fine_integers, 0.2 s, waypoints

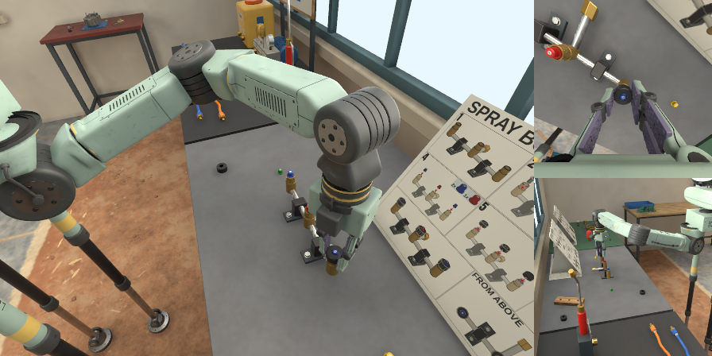R 719 -226 893, 0 0 -100, 61 -80 0, 27. Base. Camera 575 -465 1313, 12 73 -68, 97 -23 -8
71862,-22577,89317,29752,10046,24,2714,0,0,0

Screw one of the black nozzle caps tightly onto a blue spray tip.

71842,-22573,89223,31284,2687,18,137,-16,-14,0
